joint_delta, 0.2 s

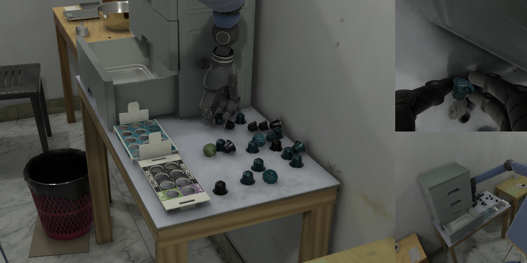R joints 81 24 -108 75 -61 2 122, 856 -92 13, -1 14 -99, 94 35 4, 21, tips 0 -23 176, 15 21 178, -15 22 178. Torso joints 788. Base. Camera 224 -1342 695, 37 81 -46, 91 -42 0

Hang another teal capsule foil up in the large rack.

R511510507518488500507484t500504499i500498499m500495498
